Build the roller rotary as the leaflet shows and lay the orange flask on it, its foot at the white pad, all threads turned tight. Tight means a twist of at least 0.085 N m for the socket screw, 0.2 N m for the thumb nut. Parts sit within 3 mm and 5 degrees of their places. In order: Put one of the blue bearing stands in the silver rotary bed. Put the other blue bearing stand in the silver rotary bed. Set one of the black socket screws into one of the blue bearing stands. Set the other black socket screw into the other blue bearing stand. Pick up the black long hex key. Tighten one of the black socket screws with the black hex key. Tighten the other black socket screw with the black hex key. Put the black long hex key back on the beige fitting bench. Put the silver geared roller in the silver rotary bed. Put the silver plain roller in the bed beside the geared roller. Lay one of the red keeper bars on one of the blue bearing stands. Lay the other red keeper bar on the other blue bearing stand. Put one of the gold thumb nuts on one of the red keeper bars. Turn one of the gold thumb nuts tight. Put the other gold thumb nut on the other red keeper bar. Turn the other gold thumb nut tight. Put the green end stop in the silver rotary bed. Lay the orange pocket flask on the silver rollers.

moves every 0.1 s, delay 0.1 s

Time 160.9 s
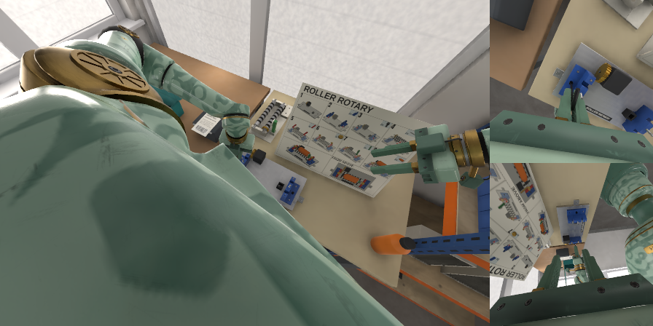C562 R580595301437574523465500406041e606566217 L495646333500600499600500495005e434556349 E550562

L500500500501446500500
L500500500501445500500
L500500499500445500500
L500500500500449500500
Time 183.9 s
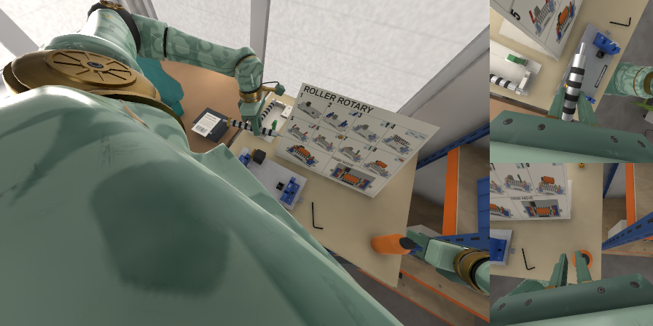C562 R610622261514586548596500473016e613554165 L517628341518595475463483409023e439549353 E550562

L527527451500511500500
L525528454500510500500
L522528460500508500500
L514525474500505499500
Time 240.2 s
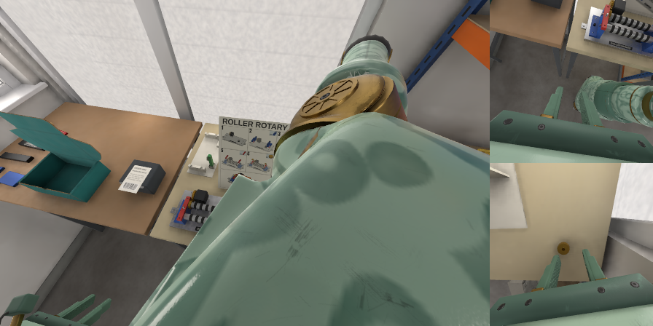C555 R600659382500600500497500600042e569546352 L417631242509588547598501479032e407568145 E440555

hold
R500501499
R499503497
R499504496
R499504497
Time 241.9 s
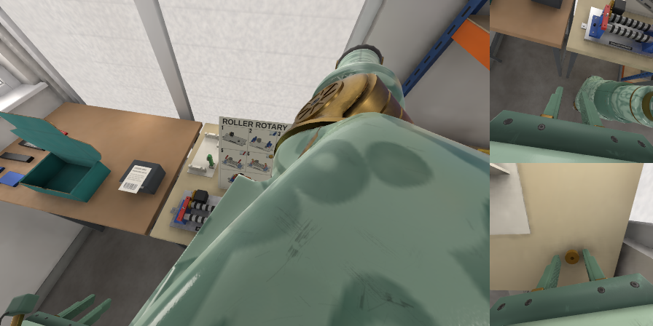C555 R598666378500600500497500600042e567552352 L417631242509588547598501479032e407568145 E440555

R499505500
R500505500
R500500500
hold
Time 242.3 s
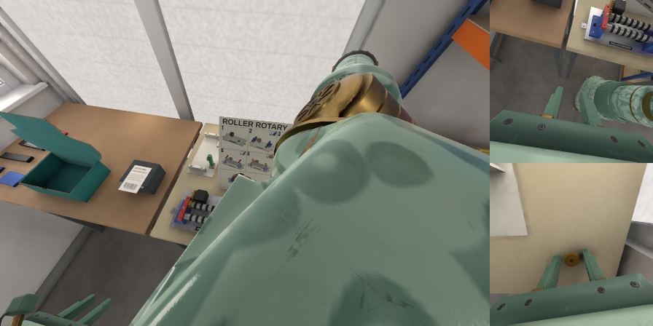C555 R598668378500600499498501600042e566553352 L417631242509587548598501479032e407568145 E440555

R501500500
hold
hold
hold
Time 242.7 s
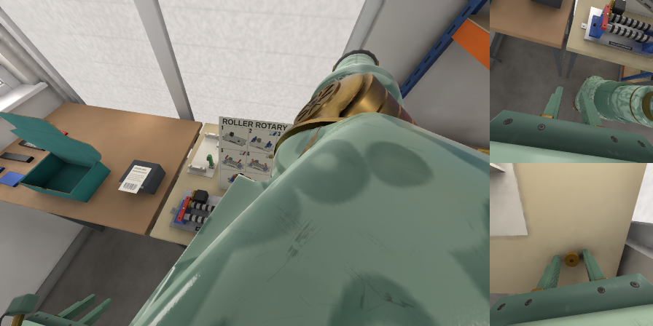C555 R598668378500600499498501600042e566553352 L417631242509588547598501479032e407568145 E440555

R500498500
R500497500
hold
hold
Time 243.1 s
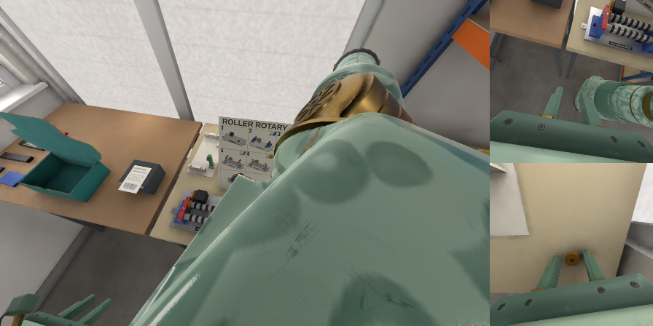C555 R598667378500600499497501600042e566552352 L417631242509588547598501479032e407568145 E440555

hold
R500499500501501500460
R500499500501501500460
R500500499500500500460
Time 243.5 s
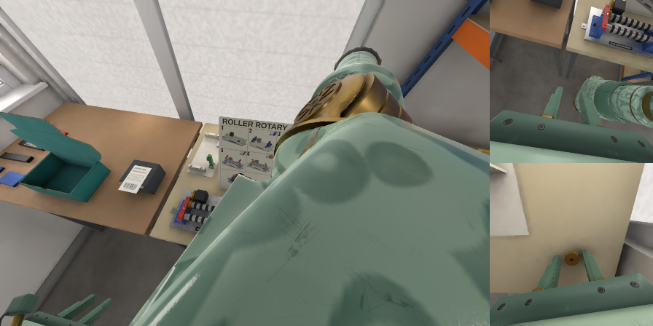C555 R598667378500600501498499600023e567551352 L417631242509588547598501479032e407568145 E440555

hold
hold
R500500500
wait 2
R500487499
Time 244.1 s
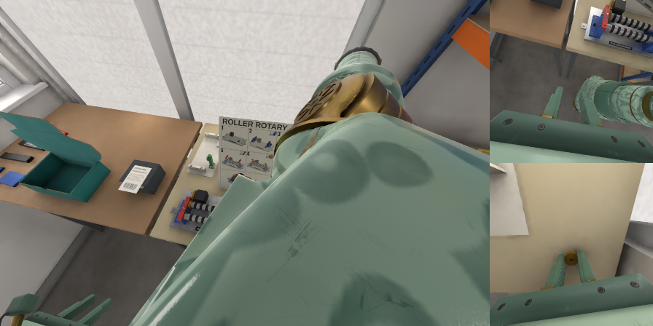C555 R598667378500600500498500600023e567552352 L417631242509588547598501479032e407568145 E440555

R497475499
R481471500499498500500e518461494 Le500500500
R463475502499496501500
R449481507500493500500
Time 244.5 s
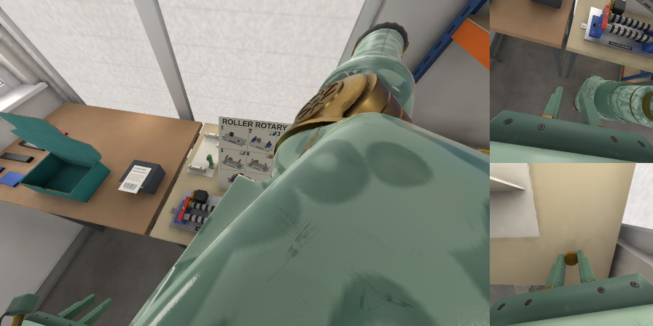C555 R592657378500600500496500600023e572540350 L417631242509588547598501479032e407568145 E440555

R440489507500493500500
R438493507500493500500
R438494506500493500500
R438494506500493501500
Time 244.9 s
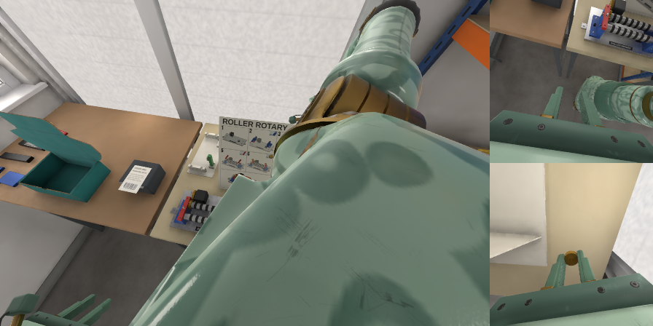C555 R566653381500600499485501599023e571532351 L417631242509588547598501479032e407568145 E440555

R438494506501493501500
R439494506501492500500
R439494505500492500500
R439494506500493500500
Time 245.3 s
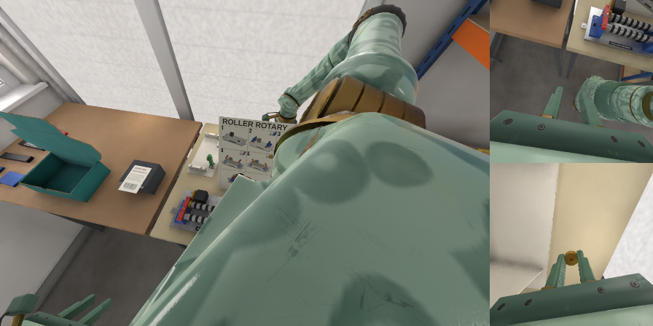C555 R539650383500600500473500596023e568534353 L417631242509588547598501479032e407568145 E440555

R439494506500493500500
R439494505501493501500
R439494505501493501500
R438494505500493500500e469533505
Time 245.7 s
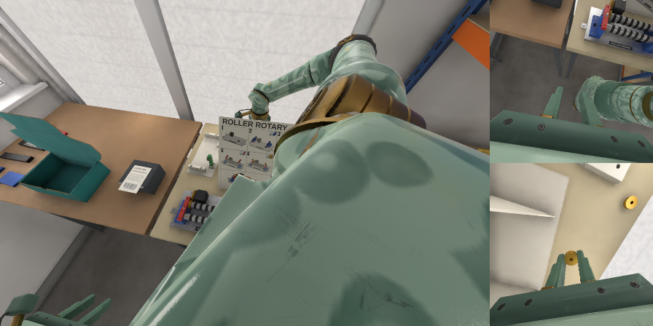C555 R512647386499600500463500593023e563547355 L417631242509588547598501479032e407568145 E440555

R438494505500492500500
R439494505501492500500
R440495504501493500500
R439494504500493500500
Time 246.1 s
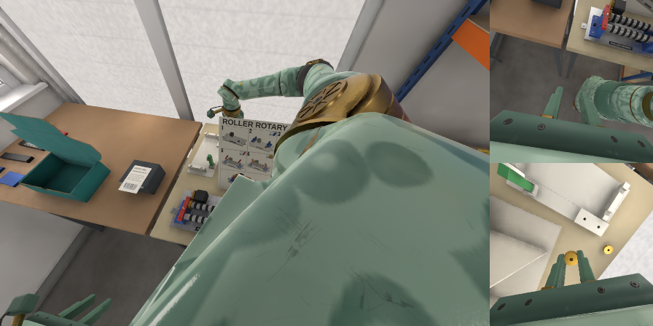C555 R485645388499600500452500588022e547561356 L417632242509588547598501479032e407568145 E440555

R439493504500491500500
R439494499501487500500
R441494492501482500500
R451495481501474501500
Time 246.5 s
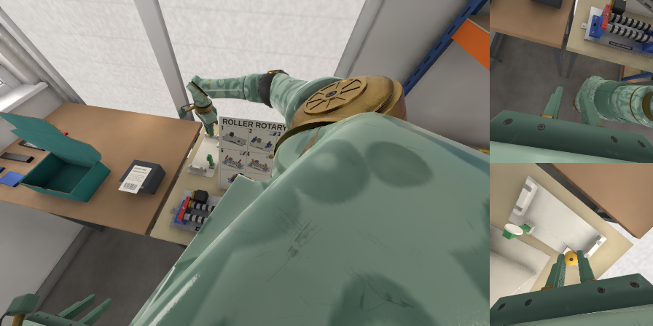C555 R458643388500600499438500578022e522566356 L417632242509588547598501479032e407568145 E440555

R462496469500467501500
R477498462500464500500
R487499459500463500500
R494501458499463500500
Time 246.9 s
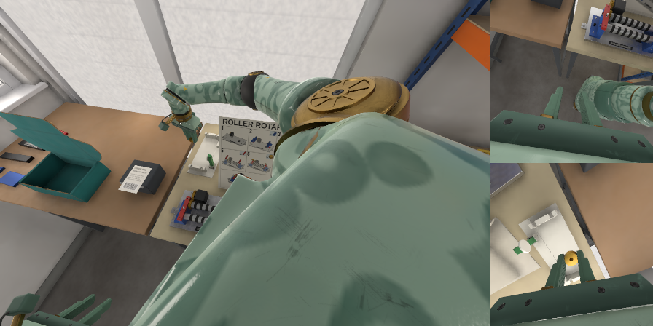C555 R443641372499600500405499532023e511566354 L417632242509588547598501479032e407568145 E440555

R495501457499463500500
R495500457499463500500
R495500456499463500500
R496500455499463500500
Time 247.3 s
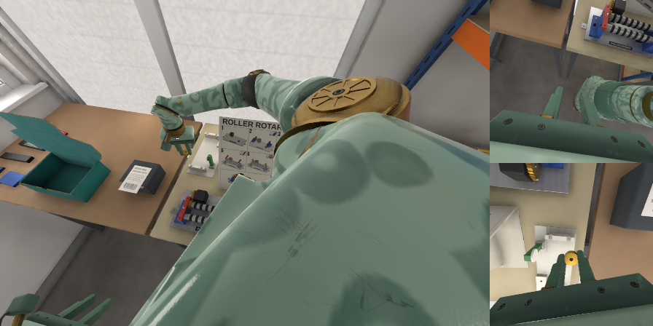C555 R441641356498600500401498483023e511566354 L417632242509588547598501479032e407568145 E440555

R497499455499463499500
R500497452499463499500
R504495448500464500500
R509493444500464500500
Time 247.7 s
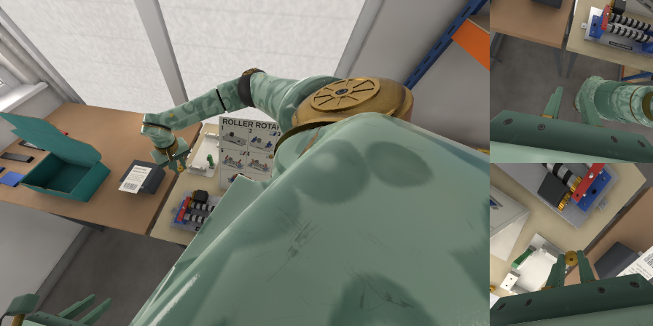C555 R441640332499600499431498428022e508564353 L417632242509588547598501479032e407568145 E440555

R512491442499465499500
R514492445499468499500
R513496451500472500500
R509506467500482500500e487500495
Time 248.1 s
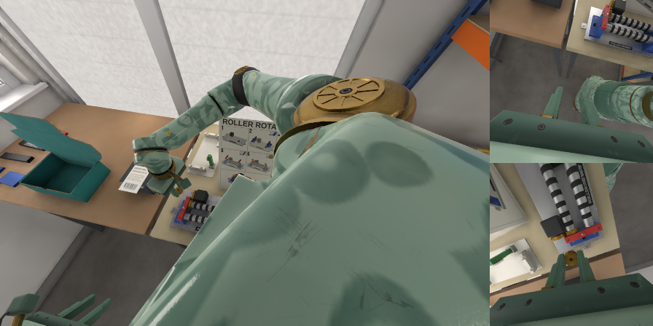C555 R446637311499600498469498405022e504563353 L417632242509588547598501479032e407568145 E440555

R505514484499491499500e491503495
R502513495e495503497
R500508499e497501498
R500503500e498499499
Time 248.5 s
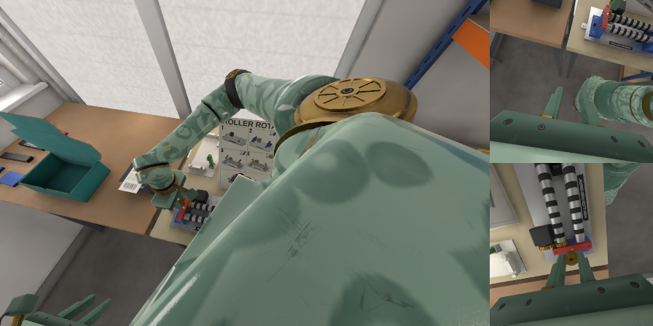C555 R448641304500600498482498402022e500563351 L417631242509588547598501479032e407568145 E440555

hold
hold
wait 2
R500501500
R500503499501500501500
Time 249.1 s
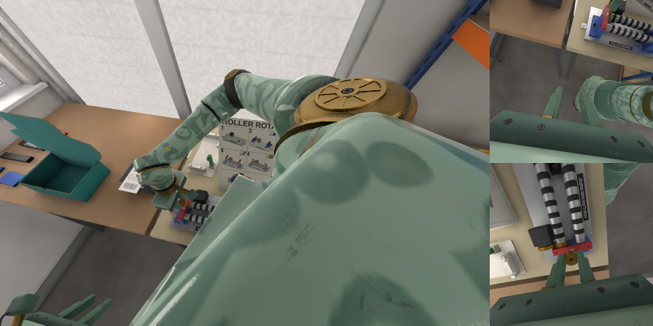C555 R448642304500600498481498402022e499563350 L417631242509588547598501479032e407568145 E440555

R500505499
R500505499
R500505499501499500500
R500505499
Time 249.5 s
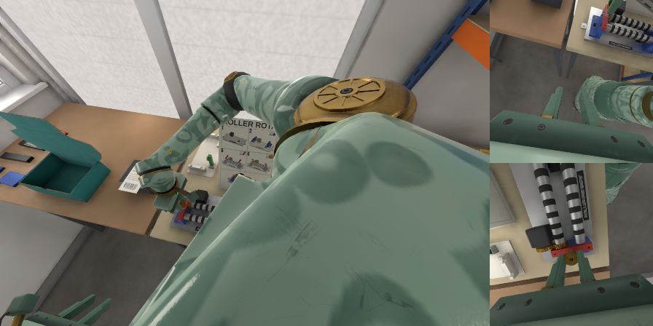C555 R447645304499600499482499402022e499565350 L417631242509588547598501479032e407568145 E440555

R500505499500500500500
R500505500
R500505500
R500505500
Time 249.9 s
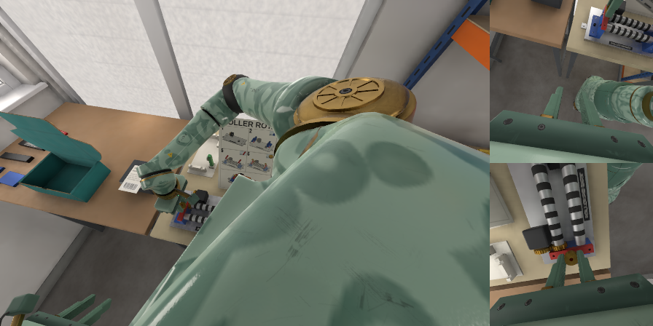C555 R447647304500600499482499402022e498566349 L417631242509588547598501479032e407568145 E440555

R500505500
R500505500
R500499500
hold
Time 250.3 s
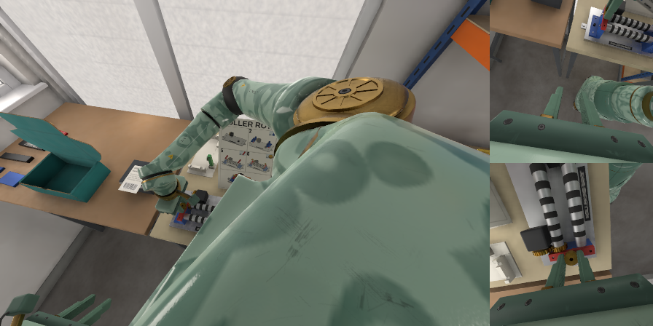C555 R447648304499600499482499402023e498567349 L417631242509588547598501479032e407568145 E440555

hold
hold
hold
hold
R500500500501523500500
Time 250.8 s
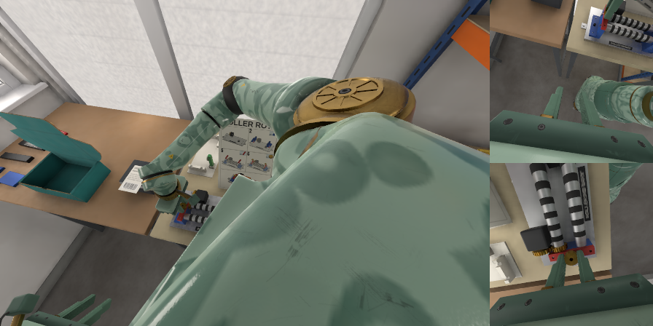C555 R447648304500600499482499402022e498566349 L417631242509588547598501479032e407568145 E440555

R500500500501546500500
R500500500501553501500
R501500500501554501500
R501501499500554501500
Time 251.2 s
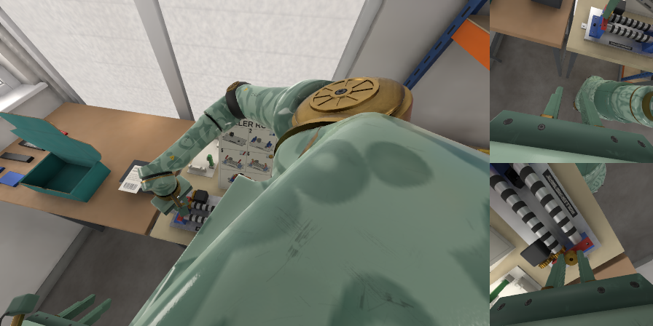C555 R447648304500600500434500425023e501570348 L417631242509588547598501479032e407568145 E440555

R501501499500554501500
R501501499500554501500e503505498
R501501499500554502500e500499501
R501501499500553502500e501501500
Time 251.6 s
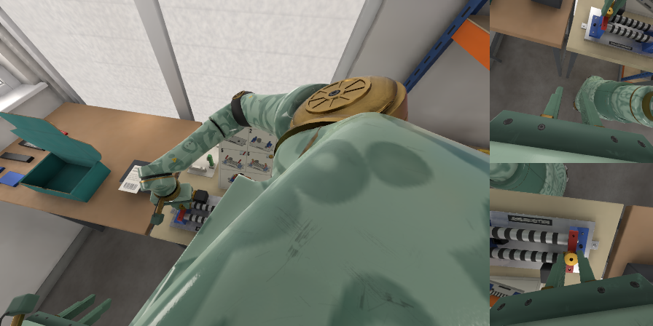C555 R447648304501600500400501509022e503574346 L417632242509588547598501479032e407568145 E440555

R501501499500553502500e503503499
R501500499500554502500e501501500
R501500499500554502500e500499501
R501500499500554502500e500500500
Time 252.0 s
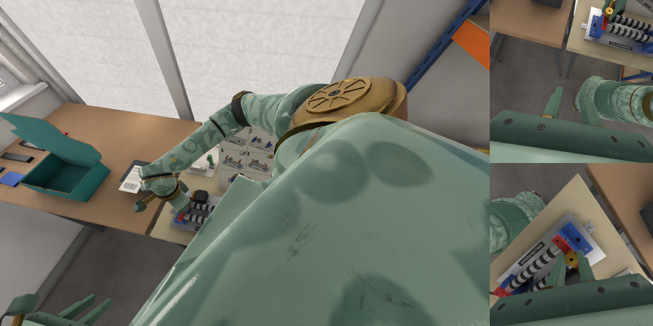C555 R447648304500600500438500579022e503575346 L417631242509588547598501479032e407568145 E440555

R501501499501554501500e501501499
R501500499501553501500e501502499
R501500499501553501500e500501500
R501500499500554501500e500501500
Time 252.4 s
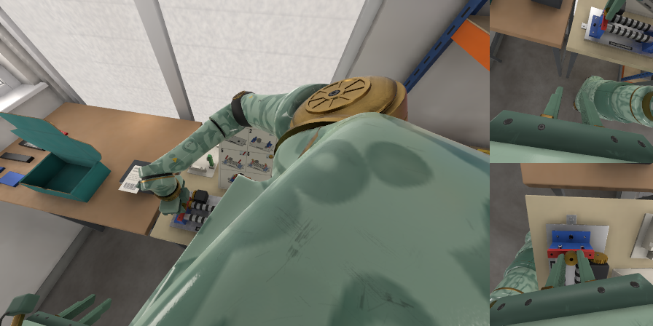C555 R447649304500600500505500600022e503575346 L417632242509588547598501479032e407568145 E440555

R501500499500554501500e499499500
R501500499501554502500e500500500
R501500499500554502500e501501499
R501500499500554501500e500501499
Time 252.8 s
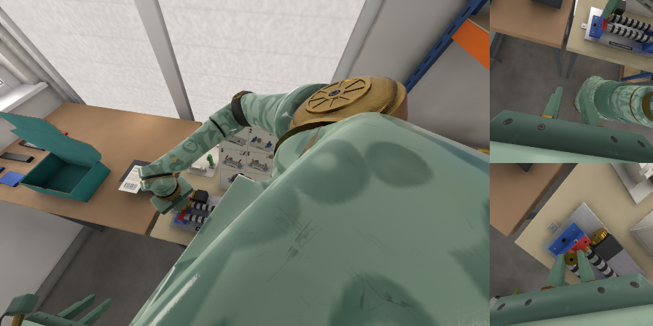C555 R447648304500600500577500564023e503575346 L417631242509588547598501479032e407568145 E440555

R501500499500554501500e500501499
R501500499500554501500e501502500
R500500499500554502500e500500500
R500499499500554502500e501499501
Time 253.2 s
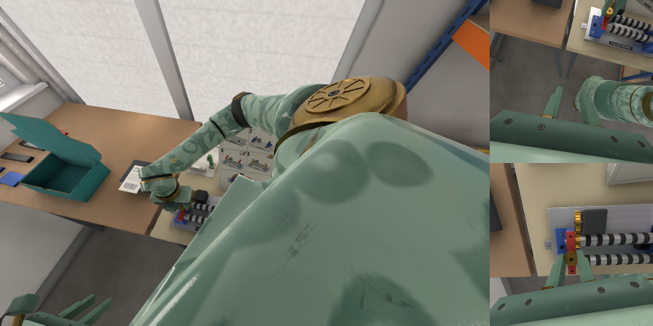C555 R447649304501600501599500487022e503576346 L417632242509588547598501479032e407568145 E440555

R501497499500550502500
R501497499500531501500
R501497499500511501500
hold
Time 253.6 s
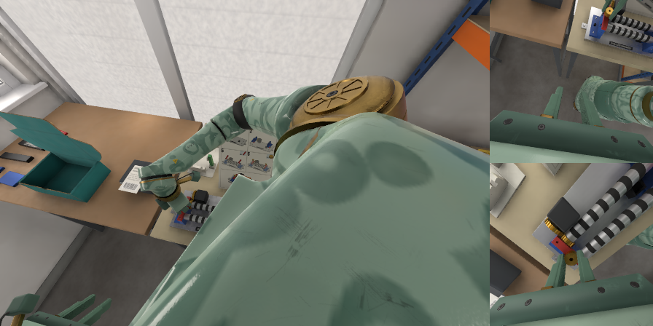C555 R448649304501600500570500428022e505577345 L417632242510588547598501479032e407568145 E440555

hold
R501499499500476500511
R500500499500452500500
R500500499500444499500
